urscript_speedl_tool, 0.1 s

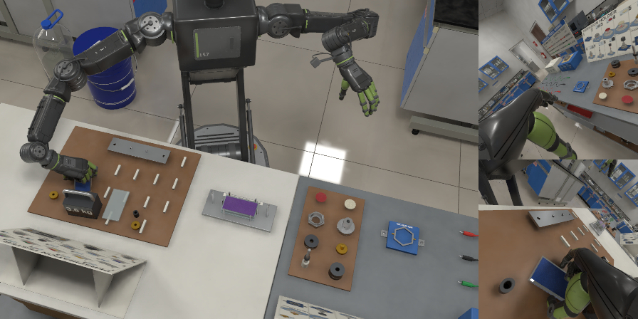R -525 1495 922, 0 100 -1, 99 0 15, 38, tips 15 9 116, 15 82 115, 6 43 74, -10 41 66, -22 39 59. L 398 1240 1054, 16 97 -20, -59 26 77, 96, tips 15 12 123, 21 -106 124, 4 -106 125, -13 -107 122, -28 -104 102. Base. Camera 1510, 1 83 56, 100 -2 0

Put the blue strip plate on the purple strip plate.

speedl(in_tool([0.001, -0.001, 0.008, 0.00, 0.00, 0.00]), a=5) # right
rq_move(169) # right
set_thumb([0.005, 0.015, -0.012]) # right
set_index([0.005, -0.018, -0.023]) # right
set_middle([0.000, 0.000, 0.000]) # right
set_ring([0.000, 0.000, 0.000]) # right
set_little([0.000, 0.000, 0.000]) # right
speedl(in_tool([0.005, 0.000, 0.000, 0.00, 0.00, 0.00]), a=5) # left
rq_move(0) # left
set_thumb([0.000, 0.000, 0.000]) # left
set_index([0.000, 0.000, 0.000]) # left
set_middle([0.000, 0.000, 0.000]) # left
set_ring([0.000, 0.000, 0.000]) # left
set_little([0.000, 0.000, 0.000]) # left
set_base([0.000, 0.000, 0.00])
